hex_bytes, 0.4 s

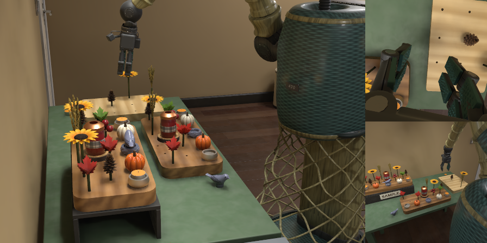R -234 509 1945, -15 99 0, -2 0 100, 58. Camera 746, 0 35 94, 100 0 0

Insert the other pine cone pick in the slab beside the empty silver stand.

98ABA1A3A7D47DE9007C0
